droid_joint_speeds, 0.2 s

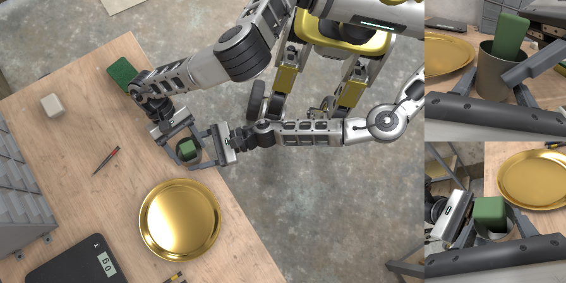R joints 119 7 132 101 93 86 30, 451 -356 57, 48 60 -64, 78 -63 -1, 66. L joints 70 -23 -112 54 -36 -21 -56, 450 -357 19, 45 -88 -18, -89 -46 0, 67. Torso joints 386. Camera 622 -261 1016, -22 -4 -98, -23 97 1

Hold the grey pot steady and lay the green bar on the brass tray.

[-0.01, 0.01, 0.00, -0.02, -0.01, 0.00, 0.00, 0.22, 0.00, 0.00, 0.00, -0.01, -0.01, 0.01, 0.00, 0.45, 0.000]
